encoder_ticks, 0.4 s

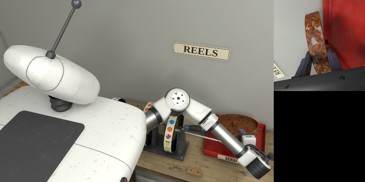R joints 32 106 120 87 127 110 -43, 644 -476 139, 92 23 -31, -28 -14 -95, 35. Torso joints 654. Base. Camera -238 -374 1009, 74 30 -60, 34 -94 -6
2413,3249,3408,3042,3494,3299,1556,35,654,0,0,2048

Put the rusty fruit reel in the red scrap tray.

2456,3218,3440,2982,3506,3297,1587,0,654,0,0,2048
